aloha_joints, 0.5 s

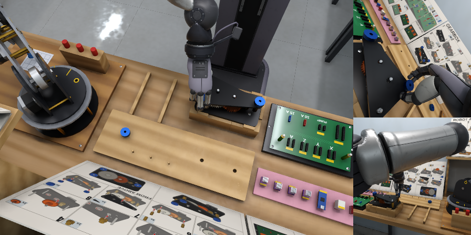R joints 110 45 55 118 -125 -48 73, 493 -64 96, -1 -1 -100, 96 29 -1, 35, tips 12 15 105, 20 63 105, 5 63 105, -8 34 55. Torso joints 727. Base. Camera 809 -19 661, -39 -14 -91, -31 95 -2
[1.914, 0.778, 0.965, 2.052, -2.185, -0.839, 1.274, 0.43, 0.012, 0.015, 0.105, 0.020, 0.063, 0.105, 0.005, 0.063, 0.105, -0.008, 0.034, 0.055, 0.727, 0.000, 0.000, 0.000]

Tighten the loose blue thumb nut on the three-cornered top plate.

[1.942, 0.827, 0.904, 1.879, -1.382, -0.489, -0.084, 0.08, 0.014, 0.039, 0.098, 0.019, 0.051, 0.103, 0.005, 0.052, 0.102, -0.008, 0.034, 0.053, 0.727, 0.000, 0.000, 0.000]
